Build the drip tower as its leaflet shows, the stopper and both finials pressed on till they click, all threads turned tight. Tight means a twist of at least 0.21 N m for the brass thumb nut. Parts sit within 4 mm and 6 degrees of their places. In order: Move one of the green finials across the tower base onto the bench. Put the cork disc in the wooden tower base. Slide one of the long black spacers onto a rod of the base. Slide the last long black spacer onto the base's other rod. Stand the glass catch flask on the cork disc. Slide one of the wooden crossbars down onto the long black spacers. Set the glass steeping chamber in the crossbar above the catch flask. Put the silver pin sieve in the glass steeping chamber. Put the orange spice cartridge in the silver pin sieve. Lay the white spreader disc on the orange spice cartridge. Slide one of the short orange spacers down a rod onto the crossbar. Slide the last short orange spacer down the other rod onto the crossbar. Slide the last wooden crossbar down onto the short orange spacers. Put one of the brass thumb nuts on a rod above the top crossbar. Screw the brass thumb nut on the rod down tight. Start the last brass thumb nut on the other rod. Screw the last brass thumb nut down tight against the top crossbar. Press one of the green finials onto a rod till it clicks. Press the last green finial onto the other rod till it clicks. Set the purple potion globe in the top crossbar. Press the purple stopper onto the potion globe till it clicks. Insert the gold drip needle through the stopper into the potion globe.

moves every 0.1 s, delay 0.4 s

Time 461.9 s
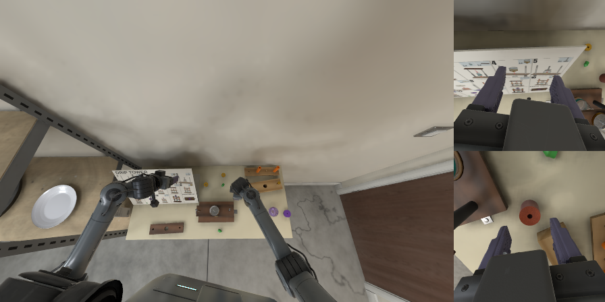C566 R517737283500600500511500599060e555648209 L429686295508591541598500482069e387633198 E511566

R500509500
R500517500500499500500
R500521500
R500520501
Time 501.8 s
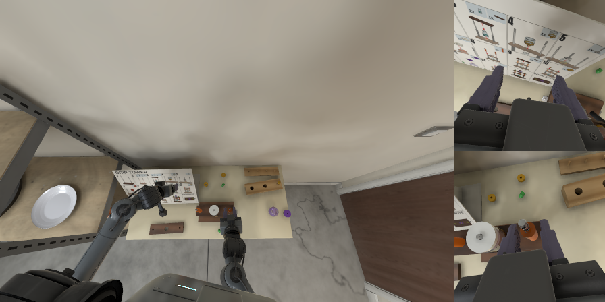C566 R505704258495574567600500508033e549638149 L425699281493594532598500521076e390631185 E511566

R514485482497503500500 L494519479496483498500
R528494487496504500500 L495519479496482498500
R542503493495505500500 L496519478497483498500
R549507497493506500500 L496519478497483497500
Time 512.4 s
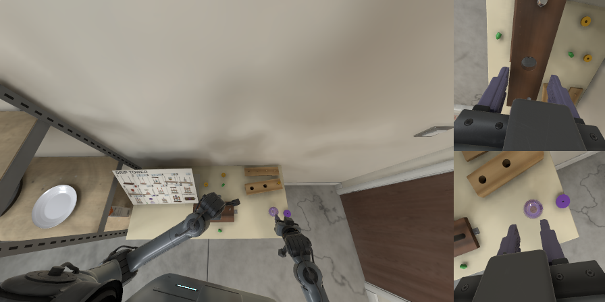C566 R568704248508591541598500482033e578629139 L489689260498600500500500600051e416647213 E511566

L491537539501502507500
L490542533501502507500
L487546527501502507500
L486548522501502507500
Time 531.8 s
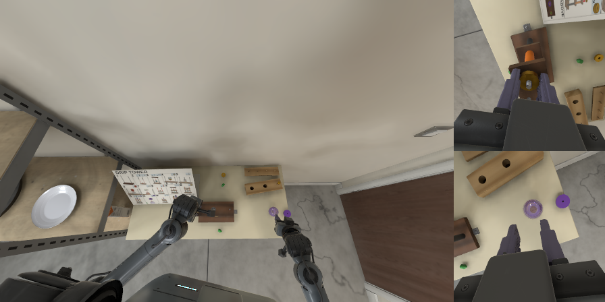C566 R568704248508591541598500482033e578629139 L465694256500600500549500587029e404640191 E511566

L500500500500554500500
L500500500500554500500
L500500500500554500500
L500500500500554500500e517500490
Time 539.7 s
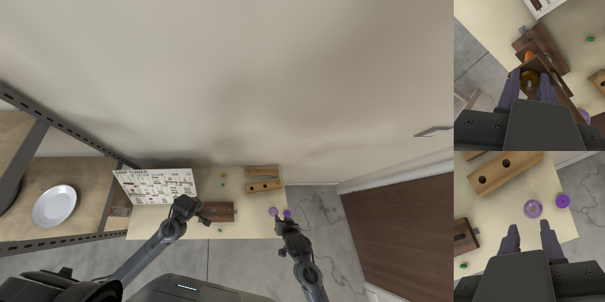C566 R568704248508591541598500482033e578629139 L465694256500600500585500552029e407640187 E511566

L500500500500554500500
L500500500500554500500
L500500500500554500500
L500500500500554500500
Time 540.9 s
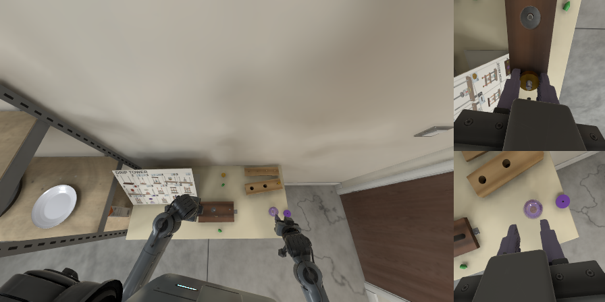C566 R568704248508591541598500482033e578629139 L465694256500600500475500403029e424640177 E511566

L500500500500554500500
L500500500500553500500
L500500500500548500500e518500501
L500500500500529500500
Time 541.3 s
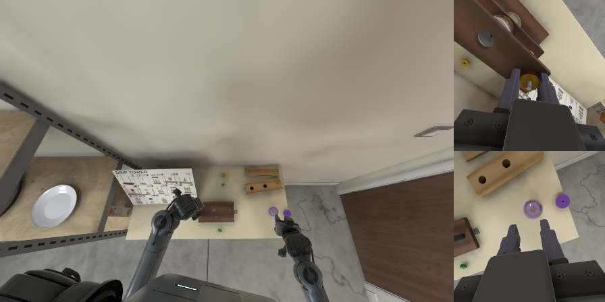C566 R568704248508591541598500482033e578629139 L465694256500600500408500462029e434640175 E511566

L500500500500510500500
hold
hold
L500500500500500500513
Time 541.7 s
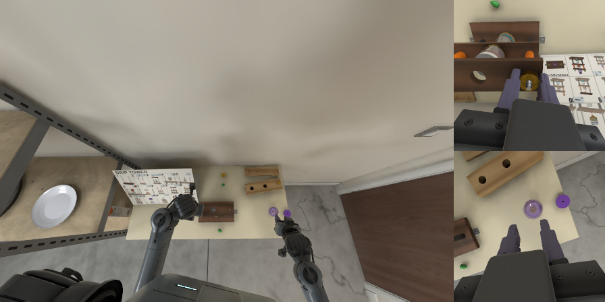C566 R568704248508591541598500482033e578629139 L465694256500600500403500526029e440640176 E511566

hold
hold
hold
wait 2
L500500500500494500500
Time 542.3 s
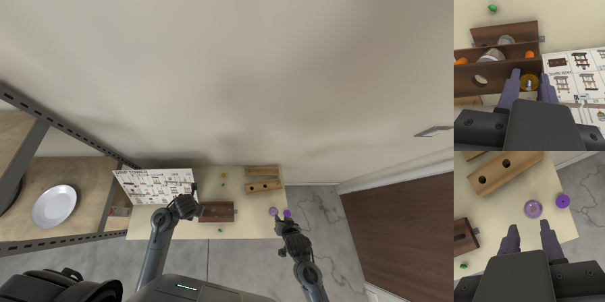C566 R568704248508591541598500482033e578629139 L465694256500600500404500528031e440640176 E511566

L500500500500475500500
L500500500500456500500
L500500500500447500500
L500500500500446500500
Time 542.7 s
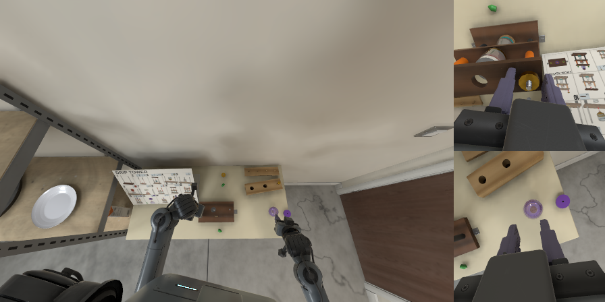C566 R568704248508591541598500482033e578629139 L465694256500600500403500524042e440640176 E511566

L500500500500446500500
L500500499500446500500
L500500499500446500500
L500500500500446500500
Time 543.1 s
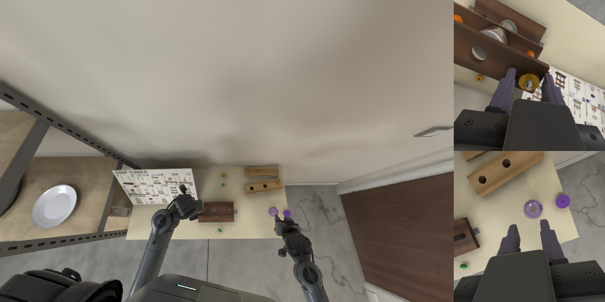C566 R568704248508591541598500482033e578629139 L465694256500600500412500453042e433640176 E511566

L500500501500446500500
L500500500500446500500
L500500500500446500500
L500500500500446500500
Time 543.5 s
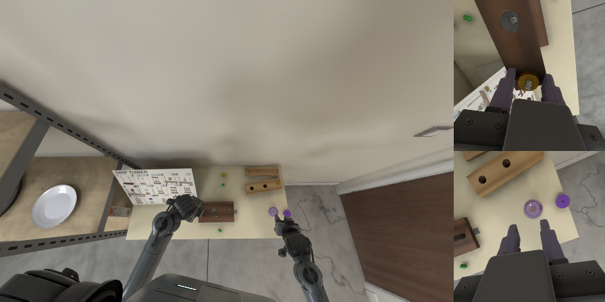C566 R568704248508591541598500482033e578629139 L465694256500600500475500403042e425640177 E511566

L500500500500446500500
L500500500500446500500
L500500500500447500500
L501500500500447500500
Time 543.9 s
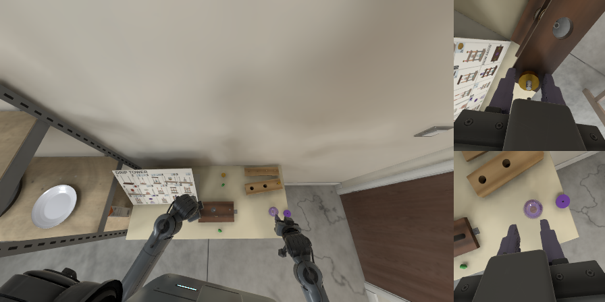C566 R568704248508591541598500482033e578629139 L465694256500600500554500416042e418640179 E511566

L500500500500446500500
L500500500500446500500
L500500500500446500500e491500508
L500500500500446500500
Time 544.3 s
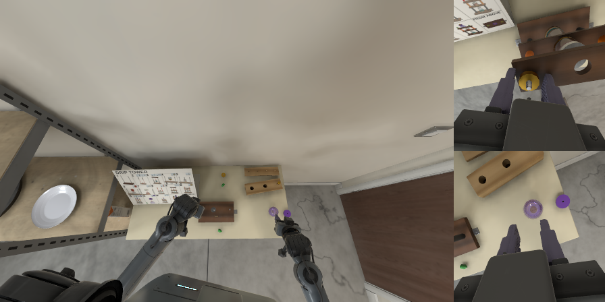C566 R568704248508591541598500482033e578629139 L465694256500600500596500472042e413640182 E511566

L500500500500446500500
L500500500500446500500
L500500500500446500500
L500500500500446500500
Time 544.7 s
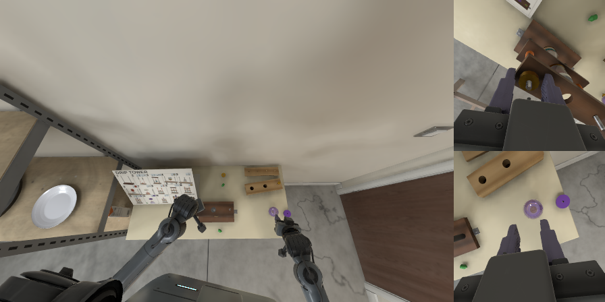C566 R568704248508591541598500482033e578629139 L465694256500600500580500560042e407640187 E511566

L500500500500447500500
L500500500500447500500
L500500500500446500500
L500500500500451500500
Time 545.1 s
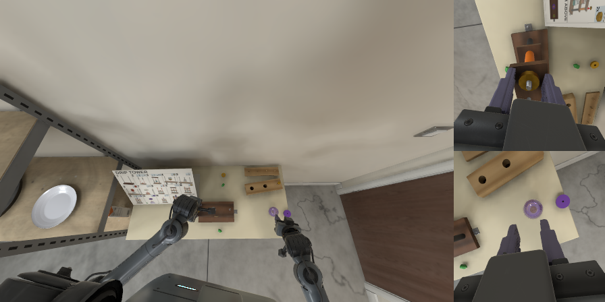C566 R568704248508591541598500482033e578629139 L465694256500600500510500600042e403640193 E511566

L500500500500471500500
hold
hold
L500500500500500500460
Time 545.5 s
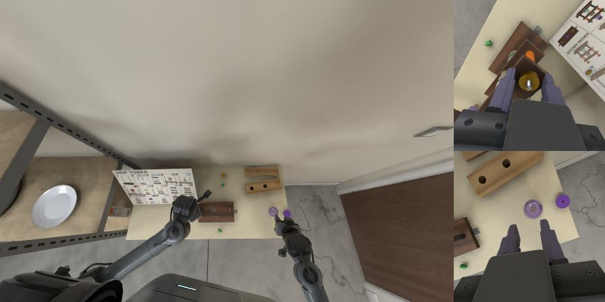C566 R568704248508591541598500482033e578629139 L465694256500600500443500582042e401640198 E511566

L500500500500500500460
L500500500500500500460
hold
hold
L500500500500501500467
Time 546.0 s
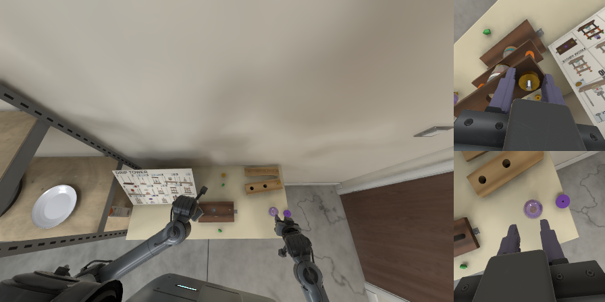C566 R568704248508591541598500482033e578629139 L465694256500600500430500571042e400640200 E511566

hold
hold
L500500500500505500500
L500500500500525500500
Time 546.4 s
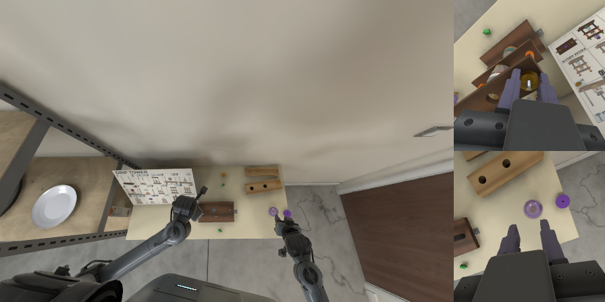C566 R568704248508591541598500482033e578629139 L465694256500600500430500572027e400640200 E511566

L500500500500544500500
L500500500500552500500
L500500500500554500500
L500500500500554500500
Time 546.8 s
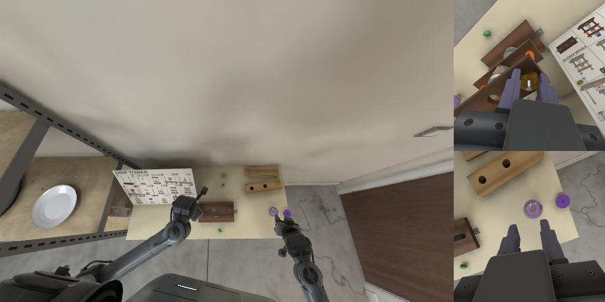C566 R568704248508591541598500482033e578629139 L465694256500600500436500577027e400640199 E511566

L500500500500554500500
L500500500500554500500
L500500500500554500500
L500500500500554500500
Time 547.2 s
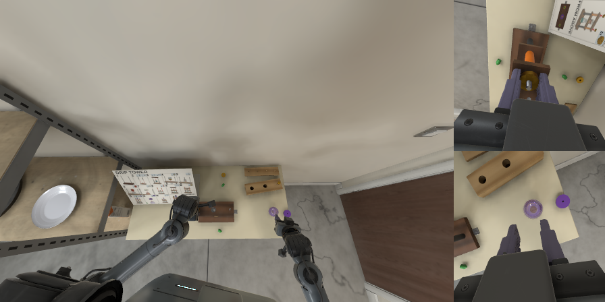C566 R568704248508591541598500482033e578629139 L465694256500600500520500598027e403640192 E511566

L500500500500554500500
L500500500500554500500e513499487
L500500500500554500500
L500500500500554500500
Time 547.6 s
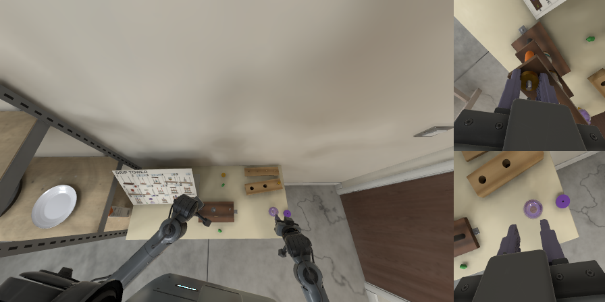C566 R568704248508591541598500482033e578629139 L465694256500600500586500552027e407640187 E511566

L500500500500554500500
L500500500500554500500
L500500500500554500500
L500500500500554500500
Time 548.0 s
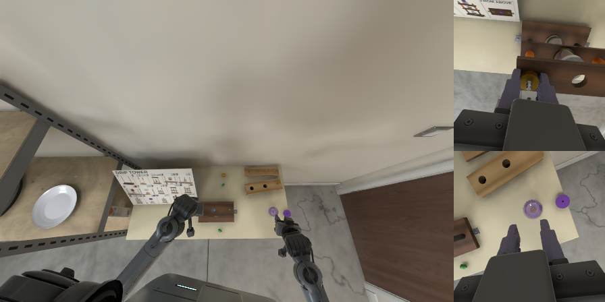C566 R568704248508591541598500482033e578629139 L465695256500600500598500482027e412640183 E511566

L500500500500553500500
L500500500500553500500
L500500500500554500500
L500500500500554500500
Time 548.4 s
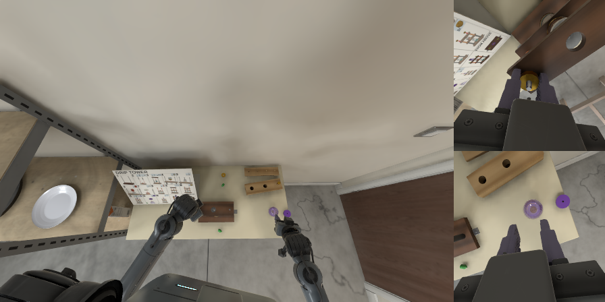C566 R568704248508591541598500482033e578629139 L465695256500600500554500416027e417640179 E511566

L500500500500554500500
L500500500500554500500
L500500500500554500500
L500500500500554500500
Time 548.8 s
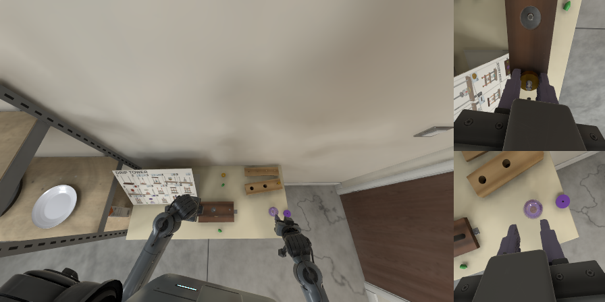C566 R568704248508591541598500482033e578629139 L465695256500600500466500406027e426640177 E511566

L500500500500554500500
L500500500500554500500
L500500500500549500500
L500500500500529500500
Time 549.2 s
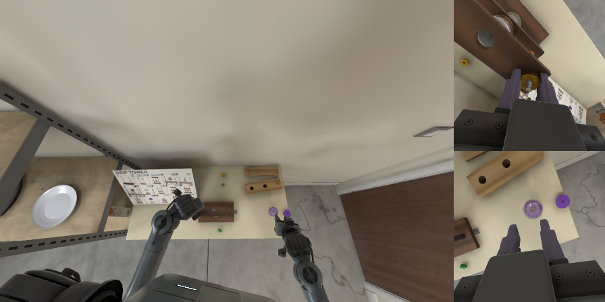C566 R568704248508591541598500482033e578629139 L465695256500600500408500461027e433640176 E511566

hold
L500500500500501500500
hold
L500500500500500500515
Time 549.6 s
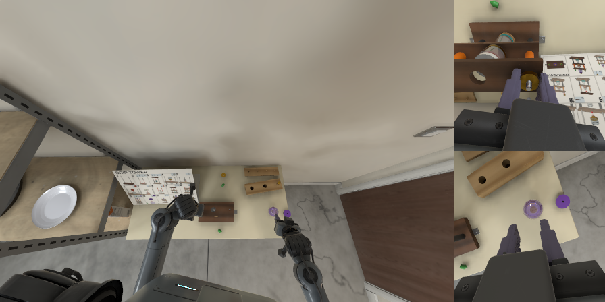C566 R568704248508591541598500482033e578629139 L465695256500600500403500524027e439640176 E511566

hold
hold
hold
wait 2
L500500500500495500500
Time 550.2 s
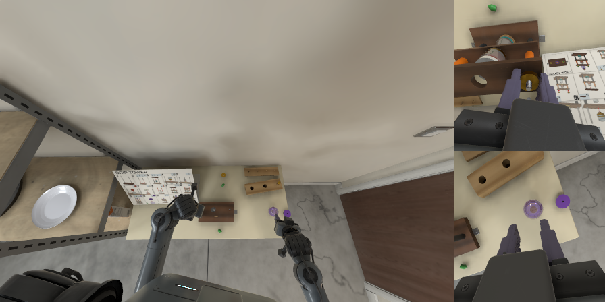C566 R568704248508591541598500482033e578629139 L465695256500600500404500527028e440640176 E511566

L500500500500477500500
L500500500500459500500
L500500500500451500500
L500500500500450500500
